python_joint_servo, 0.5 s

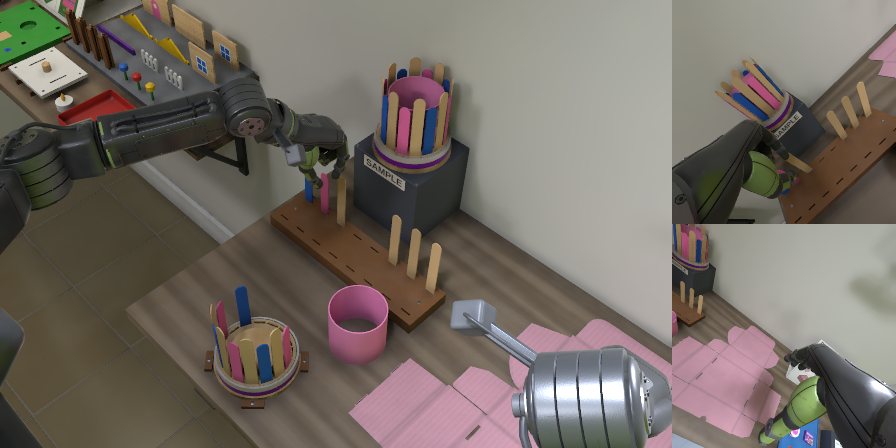R joints 91 66 -52 111 -101 99 -140, 453 -318 399, 0 0 -100, 100 0 0, 96, tips 15 -12 123, 21 106 124, 4 106 125, -13 107 122, -28 104 102. L joints 75 38 -71 68 63 -53 19, 681 248 174, 9 -2 -100, -97 20 -10, 8, tips 15 -31 124, 15 -63 125, 7 -43 74, -10 -40 66, -21 -39 59. Torso joints 426. Base. Camera 72 -393 1015, 48 49 -73, 71 -70 0
right.servo_j([1.588, 1.156, -0.916, 1.941, -1.770, 1.720, -2.451])
right.gripper.move(0.096)
right.move_thumb(0.015, -0.012, 0.123)
right.move_index(0.021, 0.106, 0.124)
right.move_middle(0.004, 0.106, 0.125)
right.move_ring(-0.013, 0.107, 0.122)
right.move_little(-0.028, 0.104, 0.102)
left.servo_j([1.303, 0.671, -1.237, 1.182, 1.094, -0.927, 0.330])
left.gripper.move(0.008)
left.move_thumb(0.015, -0.031, 0.124)
left.move_index(0.015, -0.063, 0.125)
left.move_middle(0.007, -0.043, 0.074)
left.move_ring(-0.010, -0.040, 0.066)
left.move_little(-0.021, -0.039, 0.059)
torso.move(0.426)
base.move(0.000, 0.000, 0.000)

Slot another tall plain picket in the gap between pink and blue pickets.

right.servo_j([1.588, 1.157, -0.915, 1.942, -1.769, 1.720, -2.451])
left.servo_j([1.320, 0.513, -1.263, 0.969, 0.856, -0.954, 0.643])
left.gripper.move(0.007)
left.move_thumb(0.016, -0.031, 0.124)
left.move_middle(0.006, -0.043, 0.074)
left.move_ring(-0.010, -0.040, 0.065)
